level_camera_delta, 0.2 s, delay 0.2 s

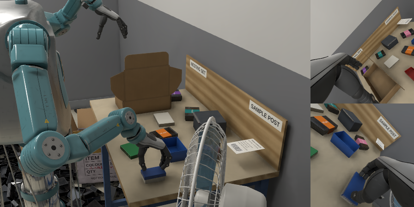R -7 661 985, -1 100 -1, 95 1 30, 47, tips 15 16 124, 21 78 126, 4 78 125. L -193 340 1516, 0 100 0, -98 0 -20, 96, tips 15 12 123, 21 -106 124, 4 -106 125. Base. Camera 713, 0 40 92, 100 0 0

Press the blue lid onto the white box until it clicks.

R500510500500500500499t500501500i500499500m500498500 L500500500 B500500500
